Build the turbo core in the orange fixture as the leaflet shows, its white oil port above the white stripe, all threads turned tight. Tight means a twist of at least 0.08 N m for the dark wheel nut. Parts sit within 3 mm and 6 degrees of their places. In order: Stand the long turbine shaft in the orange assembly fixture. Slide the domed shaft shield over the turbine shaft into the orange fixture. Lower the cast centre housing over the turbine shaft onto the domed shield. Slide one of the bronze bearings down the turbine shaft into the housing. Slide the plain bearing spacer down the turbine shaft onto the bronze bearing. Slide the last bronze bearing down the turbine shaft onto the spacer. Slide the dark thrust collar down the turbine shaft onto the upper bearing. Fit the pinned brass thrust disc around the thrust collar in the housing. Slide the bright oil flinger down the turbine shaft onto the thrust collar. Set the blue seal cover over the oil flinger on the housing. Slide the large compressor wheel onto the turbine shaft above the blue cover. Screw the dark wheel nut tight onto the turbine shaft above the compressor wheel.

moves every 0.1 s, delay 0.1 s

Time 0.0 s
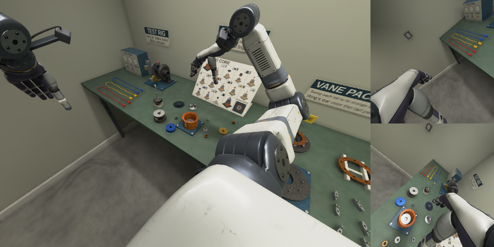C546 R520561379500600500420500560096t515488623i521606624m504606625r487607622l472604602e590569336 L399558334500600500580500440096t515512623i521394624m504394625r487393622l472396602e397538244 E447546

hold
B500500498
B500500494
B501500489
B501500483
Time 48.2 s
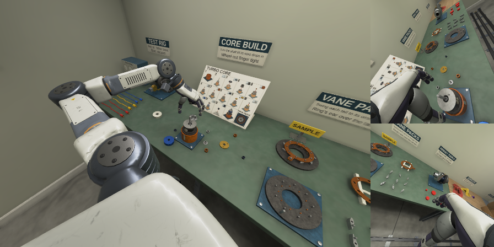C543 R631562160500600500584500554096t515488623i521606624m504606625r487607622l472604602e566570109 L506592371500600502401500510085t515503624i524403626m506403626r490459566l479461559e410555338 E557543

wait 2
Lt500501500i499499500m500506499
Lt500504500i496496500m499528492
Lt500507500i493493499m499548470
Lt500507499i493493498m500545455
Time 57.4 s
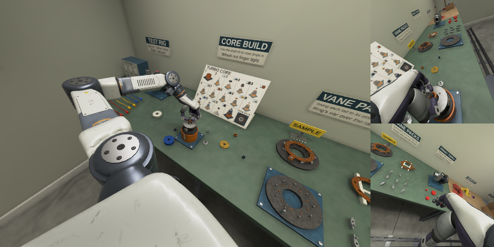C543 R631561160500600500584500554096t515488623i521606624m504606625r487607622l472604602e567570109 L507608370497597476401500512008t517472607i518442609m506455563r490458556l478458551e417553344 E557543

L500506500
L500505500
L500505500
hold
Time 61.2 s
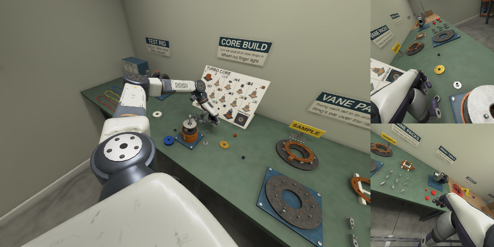C543 R631562160500600500584500554096t515488623i521606624m504606625r487607622l472604602e566570109 L533628381489597478410500543017t517476606i517430608m506456574r490460566l479461559e452558363 E557543

L500518500
L500510499
L500505500
hold
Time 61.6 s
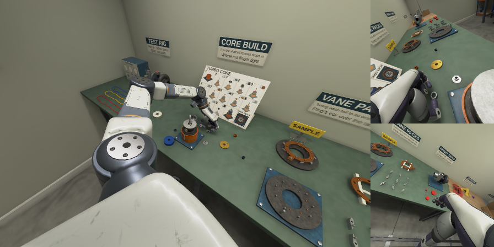C543 R631562160500600500584500554096t515488623i521606624m504606625r487607622l472604602e566570109 L534636381489597479411500545017t517476606i517430608m506456574r490460566l479461559e456561364 E557543

hold
hold
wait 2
L501505499
L501510499
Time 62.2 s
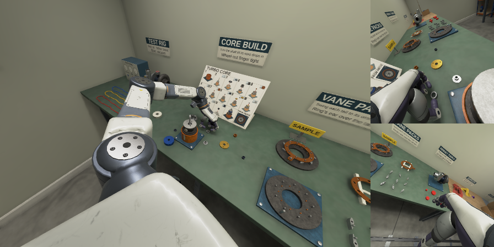C543 R631562160500600500584500554096t515488623i521606624m504606625r487607622l472604602e566570109 L534636381489597479411500545017t517476606i517430608m506456574r490460566l479461559e456561364 E557543

L501511499499500500500
L501508499
L501504499
hold
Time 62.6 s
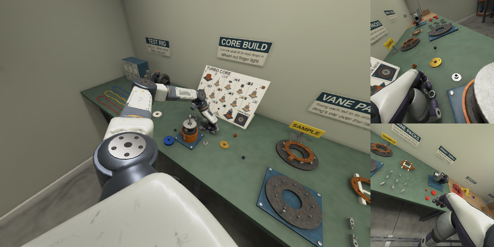C543 R631562160500600500584500554096t515488623i521606624m504606625r487607622l472604602e566570109 L534640381489597478411500545017t517476606i517430608m506456574r490460566l479461559e457563364 E557543

hold
Lt501495500i501506499
hold
Lt500496500
Lt500498500i501505500
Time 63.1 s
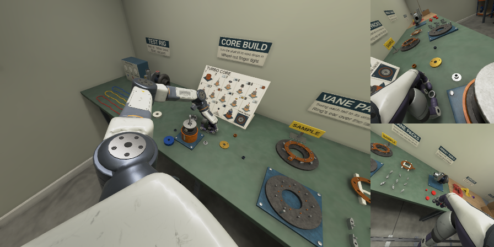C543 R631562160500600500584500554096t515488623i521606624m504606625r487607622l472604602e566570109 L534640381489597478411500545011t518472606i518435608m506457574r490460566l479461559e457563364 E557543

Li501505500
Lt500498500
Lt500497500i500505500
Lt500496500i500505500
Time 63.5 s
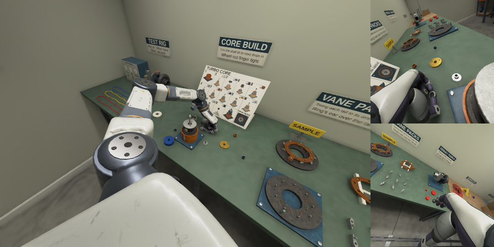C543 R631562160500600500584500554096t515488623i521606624m504606625r487607622l472604602e566570109 L534640381489597478411500545007t518470607i519440608m506457574r490460566l479461559e457563364 E557543

Lt500499499i500501499
Lt500497497i500503497m500500498r500500498l500500499
Lt500495497i501505496m500500497r500500497l500500497
L500497500m500500497l501500497
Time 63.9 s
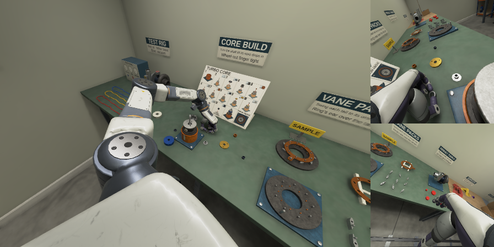C543 R631562160500600500584500554096t515488623i521606624m504606625r487607622l472604602e566570109 L534640381489597478411500545006t518469606i518440608m506456573r490460565l479461559e457563364 E557543

L500493500t500495498i501507497m500500497r500500497
L500490500m500500497r500500497l501499497
L500488500m500500497
L499482500500499500500m500500497r500500497
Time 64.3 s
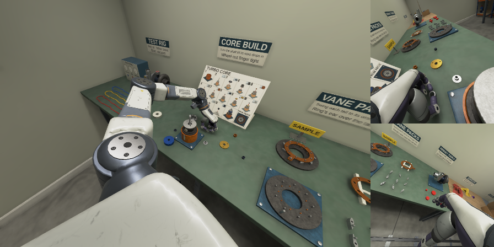C543 R631562160500600500584500554096t515488623i521606624m504606625r487607622l472604602e566570109 L535636381489597478411500545006t518469607i518440608m506456569r490460561l479460555e456562364 E557543

L498474500500497500500m500500497r500500497l500500498
L496463499500495500500
L493455497500493500500m500500497r500499497l500500498e476483495
L488451495500491500500
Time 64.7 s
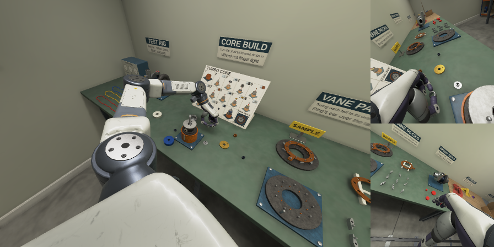C543 R631562160500600500584500554096t515488623i521606624m504606625r487607622l472604602e566570109 L533625380490597478409500541006t518469607i518440608m506456566r491460559l479460553e452559363 E557543

L483451494500490500500
L477454492500490500500m500499498r499499499l500499499
L471457490499489500500
L466464488499490500500
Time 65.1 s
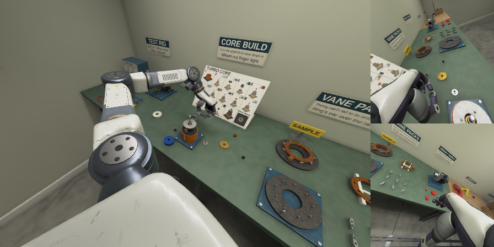C543 R631562160500600500584500554096t515488623i521606624m504606625r487607622l472604602e566570109 L526605377494597477404500527006t518469607i518440608m506456563r490459557l479460551e438554358 E557543

L463470486499491500500r500498499l500499500
L464481486500493500500
L470490489500495500500
L479498493499497500500
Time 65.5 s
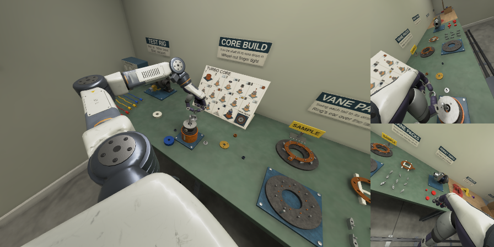C543 R631562160500600500584500554096t515488623i521606624m504606625r487607622l472604602e566570109 L511594372497597476401501515006t518469607i518440608m506455563r490457556l478458551e422554349 E557543

L487501496
L493503497500499501500
L496502498
L499501499500500500500
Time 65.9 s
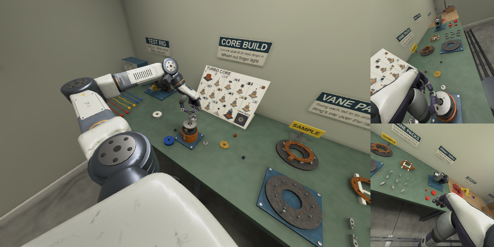C543 R631562160500600500584500554096t515488623i521606624m504606625r487607622l472604602e566570109 L506594370497597476401500512006t518469607i518440608m506455563r490457556l478458551e416554344 E557543

L500500500
hold
hold
L501502500
L502506500499500501500
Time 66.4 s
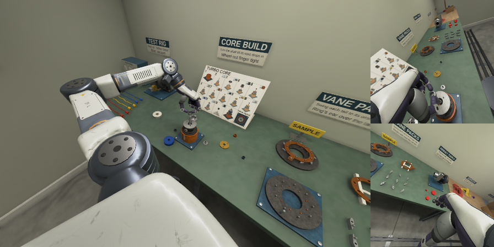C543 R631562160500600500584500554096t515488623i521606624m504606625r487607622l472604602e566570109 L506594370497597476401500513006t518469607i518440608m506455563r490457556l478458551e416554343 E557543

L502516500
L501526500e500502499
L500531500e499502498
L499530500e500501499
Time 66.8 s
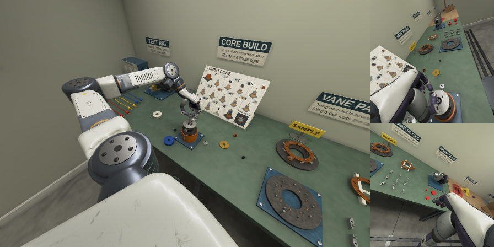C543 R631562160500600500584500554096t515488623i521606624m504606625r487607622l472604602e566570109 L506600370496597475401500513006t518469607i518440608m506455563r490457556l478458551e416554344 E557543

L500522500e502501500
L500515500
L500509500
L500507500
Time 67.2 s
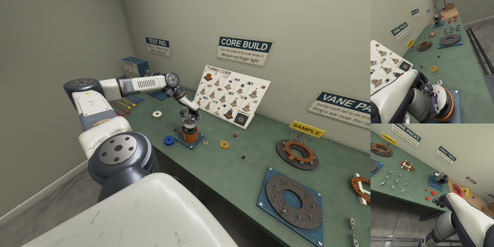C543 R631562160500600500584500554096t515488623i521606624m504606625r487607622l472604602e567570109 L506610370496597475401500513006t518469607i518440608m506455563r490457556l478458551e417555344 E557543

L500505500
L500504500t499495497
hold
L500501500
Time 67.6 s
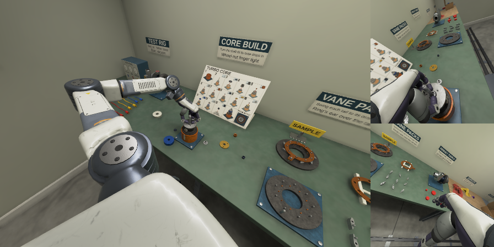C543 R631562160500600500584500554096t515488623i521606624m504606625r487607622l472604602e566570109 L506612370496597475401500513006t518469607i518440608m506455563r490457556l478458551e417554344 E557543

hold
hold
Lt500498498i501504498
Lt501500500i500501500
Lt500502500i500498500
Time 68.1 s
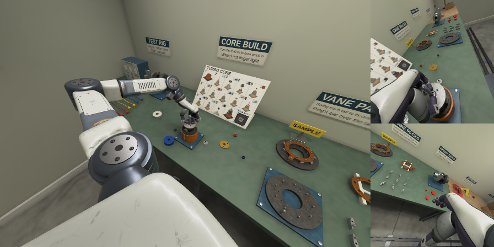C543 R631562160500600500584500554096t515488623i521606624m504606625r487607622l472604602e566570109 L506613370496597475401500513006t517469607i518440608m506455563r490457556l478458551e417554345 E557543

L500499500t499505501i499495500
Lt499508500i499490500m500501503r500501502l500501501
Lt499505499m500501506r500503503l500500503
Li500495499r500501505l500501503
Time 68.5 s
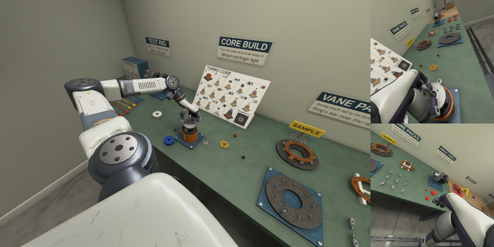C543 R631562160500600500584500554096t515488623i521606624m504606625r487607622l472604602e566570109 L506612370496597475401500513013t517474608i517435608m506456563r490457556l478458551e417554345 E557543

Lt500500499i500499499m500500506r500501503l501502506
Lm500500506r500499505
Lr500501505l500500503
Lr500501505l500500502
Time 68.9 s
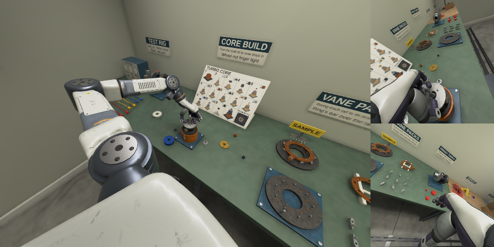C543 R631562160500600500584500554096t515488623i521606624m504606625r487607622l472604602e566570109 L506612370496597475401500513017t517476606i517430608m506457571r490459561l479461557e417554344 E557543

Lm500500501
hold
Ll501500501
hold
L500498500
L500490500
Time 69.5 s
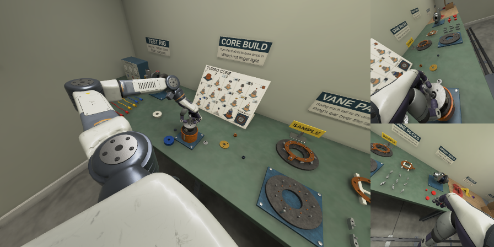C543 R631562160500600500584500554096t515488623i521606624m504606625r487607622l472604602e566570109 L506612370496597475401500513017t517476606i517430607m506457574r490460566l479461559e417554344 E557543

L500480500
L500466500
L503459500
L521466501
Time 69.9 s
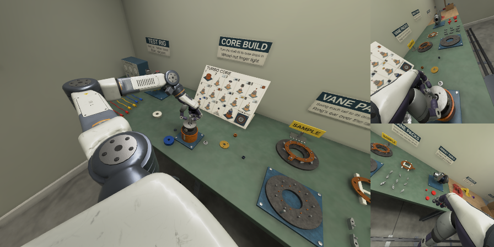C543 R631562160500600500584500554096t515488623i521606624m504606625r487607622l472604602e566570109 L506604370497597475401500512017t517476606i517430607m506457574r490460566l479461560e416554344 E557543

L541482502
L553497503
L556507503
L555513502
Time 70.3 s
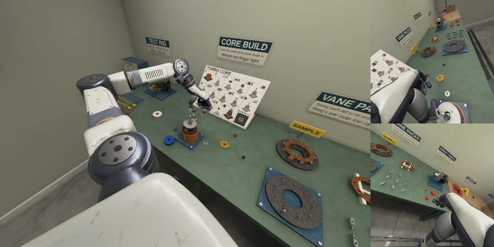C543 R631562160500600500584500554096t515488623i521606624m504606625r487607622l472604602e567570109 L520595371496597475401500513017t517476606i517430607m506457574r490460566l479461560e426554352 E557543

L555515501e544498522
Re498498499 L553519502e544498518
L553522502501499499500e546500516
L551526503e546504513
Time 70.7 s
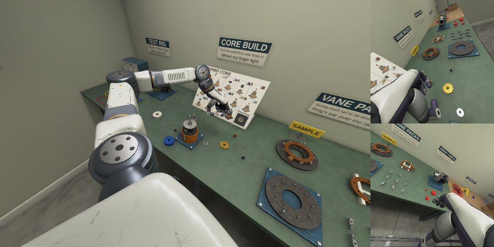C543 R631562160500600500584500554096t515488623i521606624m504606625r487607622l472604602e566570109 L543602371496597474401499513017t517476606i517430607m506457574r490460566l479461560e445554361 E557543

L548529502
L544534502
L540539502
L531542502
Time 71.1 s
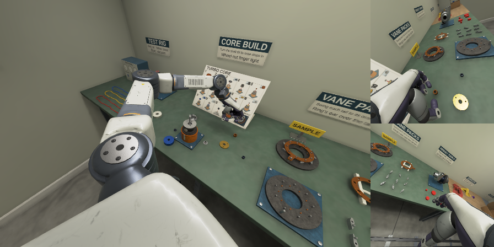C543 R631562160500600500584500554096t515488623i521606624m504606625r487607622l472604602e566570109 L563613372497597475401500512017t517476606i517430607m506457574r490460566l479461560e464556365 E557543

L522543501
L512537501e517514498
L505528500e509509498
L501517500
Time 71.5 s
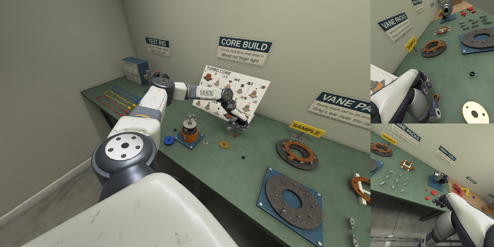C543 R631562160500600500584500554096t515488623i521606624m504606625r487607622l472604602e566570109 L573631372497597475401500512017t517476606i517430607m506457574r490460566l479461560e476563365 E557543

L500511500501500500500
hold
hold
hold
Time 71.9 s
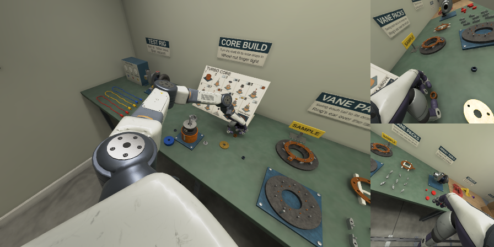C543 R631563160500600500584500554096t515488623i521606624m504606625r487607622l472604602e566570109 L574636372497597476401500512017t517476606i517430607m506457574r490460566l479461560e478566365 E557543

hold
hold
L501505500
L502510500
L502511500
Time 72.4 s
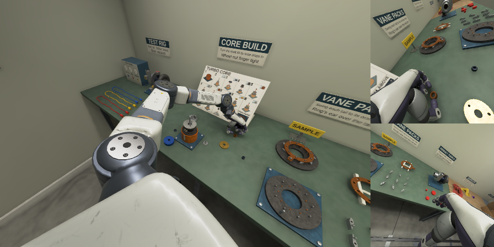C543 R631563160500600500584500554096t515488623i521606624m504606625r487607622l472604602e566570109 L574637373497597476401500512017t517476606i517430607m506457574r490460566l479461560e478566365 E557543

L501508500
hold
L500501500
hold
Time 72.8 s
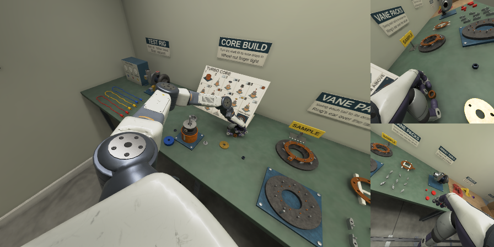C543 R631563160500600500584500554096t515488623i521606624m504606625r487607622l472604602e566570109 L574640372497597476401500512017t517476606i517430607m506457574r490460566l479461560e480568364 E557543

hold
Lt501495500i501505500
hold
Li500505500
Lt500498500i500505500
Lt500499500i500505500
